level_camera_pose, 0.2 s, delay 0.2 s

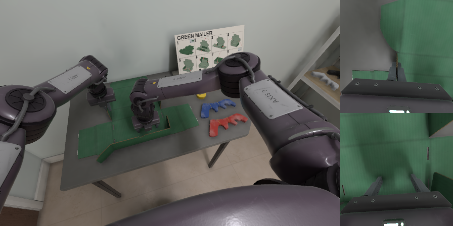R -108 633 390, -6 98 20, 95 0 31, 80. L -310 596 479, -3 100 8, 95 1 31, 2. Base. Head -17 53. Camera 649, 0 80 60, 100 0 0
R473658347494598520595500531080 L422649370497600508595501531002 B500500500 E500500

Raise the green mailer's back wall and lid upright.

R473661347494598520595500531080 L423648367491596527595501530000
